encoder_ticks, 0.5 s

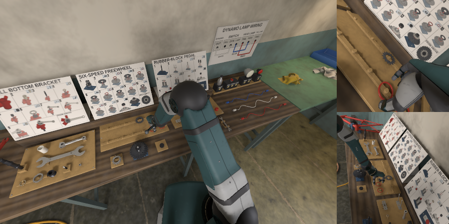R joints -36 44 111 -13 0, 506 343 38, 1 0 -100, 81 59 1, 38, tips 15 10 124, 15 83 125, 6 43 75. Torso joints 669. Base. Camera 17 181 796, 64 7 -77, 10 -99 0
1638,2548,3311,1904,2044,38,15,10,124,15,83,125,6,43,75,669,0,0,2048

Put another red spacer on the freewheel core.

1637,2571,3306,1884,2052,38,15,10,124,15,84,125,6,43,75,669,0,0,2048
